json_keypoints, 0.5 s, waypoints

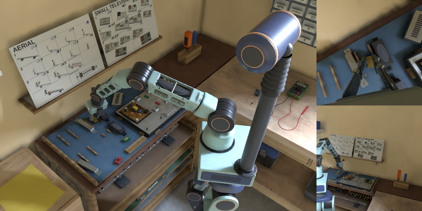R 683 -276 43, 29 -31 -91, -73 -68 -1, 23. Base. Camera 173 936 1299, 9 -73 -68, -99 -14 1
{"arm": {"points": [647.6, -239.5, 151.8, 698.2, -261.7, 43.2, 666.8, -290.8, 43.0]}, "base": [0.0, 0.0, 0.000]}

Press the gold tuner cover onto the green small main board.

{"arm": {"points": [647.0, -239.4, 177.0, 689.1, -269.7, 68.4, 674.3, -283.2, 68.2]}, "base": [-0.1, -0.2, 0.000]}
